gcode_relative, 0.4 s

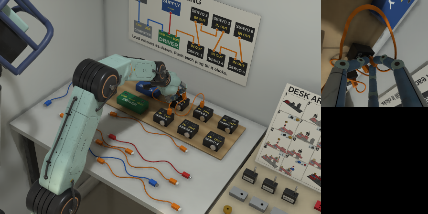R 677 6 70, 68 -6 -73, 73 6 68, 14, tips 0 -23 145, 14 -3 144, -9 -1 143. Base. Camera -564 -673 1152, 66 40 -64, 56 -83 5

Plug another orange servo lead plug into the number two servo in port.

G91 G1 X-0.3 Y-0.2 Z-3.1 A0.0 B0.0 C0.0 S29.8
M100 (thumb) 0.0 -4.6 2.7
